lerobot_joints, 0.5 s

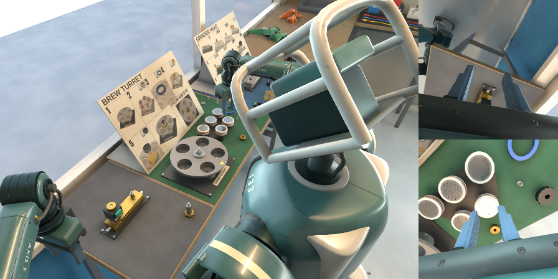R joints 84 65 -82 86 -93 93 -146, 485 -413 93, 0 0 -100, -22 -98 0, 31. L joints 111 72 -98 114 -79 98 -27, 391 332 177, 1 0 -100, 94 34 1, 48. Torso joints 354. Base. Camera -30 390 761, 46 -60 -66, -79 -61 0
{"right_j1.pos": 84.3, "right_j2.pos": 65.0, "right_j3.pos": -81.5, "right_j4.pos": 86.2, "right_j5.pos": -92.5, "right_j6.pos": 93.2, "right_j7.pos": -146.4, "right_grip.pos": 28, "left_j1.pos": 111.4, "left_j2.pos": 72.1, "left_j3.pos": -97.9, "left_j4.pos": 114.2, "left_j5.pos": -79.1, "left_j6.pos": 98.1, "left_j7.pos": -27.4, "left_grip.pos": 43, "t1.pos": 354.4, "forward.pos": 0.0, "left.pos": 0.0, "turn_left.pos": 0.0}

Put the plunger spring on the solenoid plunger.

{"right_j1.pos": 80.2, "right_j2.pos": 67.7, "right_j3.pos": -81.9, "right_j4.pos": 76.4, "right_j5.pos": -93.5, "right_j6.pos": 88.2, "right_j7.pos": -161.4, "right_grip.pos": 28, "left_j1.pos": 111.4, "left_j2.pos": 72.1, "left_j3.pos": -97.9, "left_j4.pos": 114.2, "left_j5.pos": -79.1, "left_j6.pos": 98.1, "left_j7.pos": -27.4, "left_grip.pos": 43, "t1.pos": 354.4, "forward.pos": -0.1, "left.pos": -0.1, "turn_left.pos": 0.0}
